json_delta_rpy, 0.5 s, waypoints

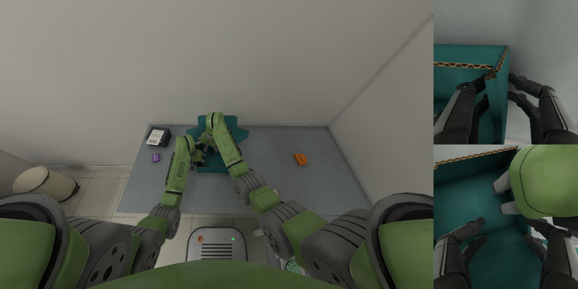R 565 63 88, 6 23 -97, 23 95 23, 67, tips 18 -43 147, 18 40 147, -18 42 148, -18 -43 147. L 521 112 21, 19 -12 -98, 4 99 -11, 3, tips 19 9 142, 18 -10 142, -18 -10 142, -18 9 143. Base. Head 0 55. Camera 107 1 794, 57 0 -82, 0 -100 0

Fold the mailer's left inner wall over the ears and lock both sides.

{"right": {"position": {"x": -1.1, "y": -2.2, "z": -7.4}, "rotation": {"roll": -0.5, "pitch": 0.1, "yaw": -0.1}, "grip": 0.55, "thumb": {"thumb_x": 0.0, "thumb_y": -0.8, "thumb_z": 0.3}, "index": {"index_x": 0.0, "index_y": 2.3, "index_z": -0.2}, "middle": {"middle_x": 0.0, "middle_y": 1.0, "middle_z": -2.0}, "ring": {"ring_x": 0.0, "ring_y": -0.7, "ring_z": -0.1}}, "left": {"position": {"x": -1.0, "y": 0.0, "z": 0.1}, "rotation": {"roll": -0.1, "pitch": 0.0, "yaw": 0.0}, "grip": 0.00, "thumb": {"thumb_x": 0.3, "thumb_y": -17.2, "thumb_z": -9.2}, "index": {"index_x": 0.0, "index_y": 29.9, "index_z": -19.9}, "middle": {"middle_x": 0.0, "middle_y": 28.0, "middle_z": -16.3}, "ring": {"ring_x": 0.0, "ring_y": -31.0, "ring_z": -19.0}}, "base": {"forward": 0.1, "left": 0.0, "turn_left": 0.0}}
